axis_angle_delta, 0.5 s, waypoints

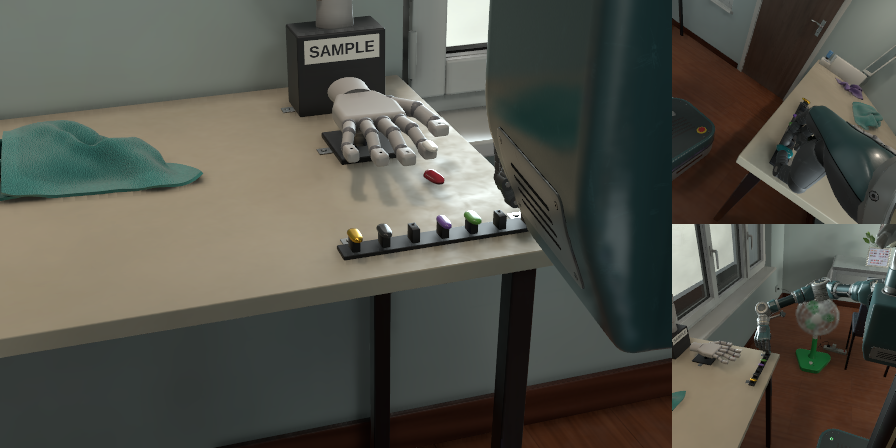R 518 -78 22, -24 18 -96, -25 94 24, 3, tips 18 33 107, 19 57 108, 6 44 67, -10 42 60, -22 41 54. Base. Camera -444 301 534, 88 -15 -46, -17 -98 -2

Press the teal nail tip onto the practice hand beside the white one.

position: 0.0 0.0 -0.2; gripper: 0.0; thumb: -0.1 0.2 -0.1; index: 0.1 -0.4 -0.2; middle: 0.0 0.0 0.1; ring: 0.0 -0.1 0.0; little: 0.1 -0.1 0.0
base: 0.0 0.0 0.0
